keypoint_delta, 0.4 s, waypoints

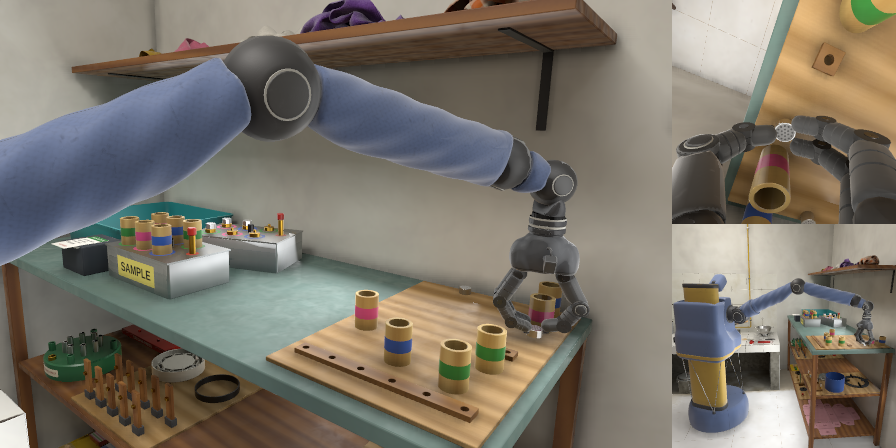R 365 343 809, 0 100 1, -94 0 34, 16, tips 0 -20 159, 15 18 160, -15 18 160. Base. Camera 372, 0 19 98, 100 -2 0

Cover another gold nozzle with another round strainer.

R357471571486501505515501495t500503499i500498499m500498499 B500500500
